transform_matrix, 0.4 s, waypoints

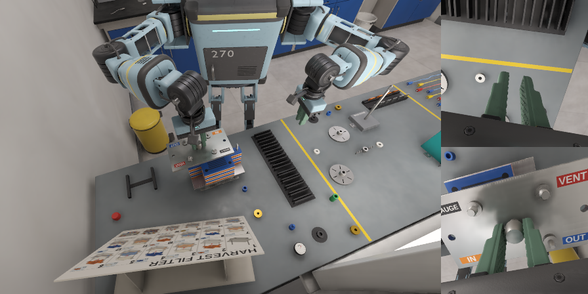R 546 -128 217, 0 0 -100, 33 -94 0, 22. L 399 239 162, 0 0 -100, -97 -25 0, 15. Base. Camera 916 -37 726, -57 -3 -82, -1 100 -4
right matrix: 0.944 0.331 -0.002 0.546 0.331 -0.944 -0.004 -0.128 -0.003 0.003 -1.000 0.217; gripper: 0.022
left matrix: 0.250 -0.968 0.000 0.399 -0.968 -0.250 0.001 0.239 -0.001 0.000 -1.000 0.162; gripper: 0.015
base: 0.000 0.000 0.000

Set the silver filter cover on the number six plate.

right matrix: 0.943 0.333 -0.001 0.539 0.333 -0.943 -0.002 -0.083 -0.001 0.002 -1.000 0.204; gripper: 0.000
left matrix: 0.250 -0.968 0.001 0.398 -0.968 -0.250 0.001 0.239 0.000 -0.001 -1.000 0.162
